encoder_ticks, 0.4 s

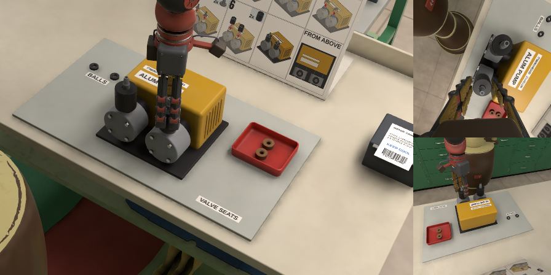R joints 19 7 37 102 0 35 -138, 487 -155 959, -1 0 -100, 87 49 -1, 52. Torso joints 270. Camera -322 -680 1880, 61 33 -72, 55 -83 9
2262,2125,2471,3203,2044,2442,478,52,270

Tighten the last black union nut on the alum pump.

2261,2128,2469,3200,2042,2446,151,52,270
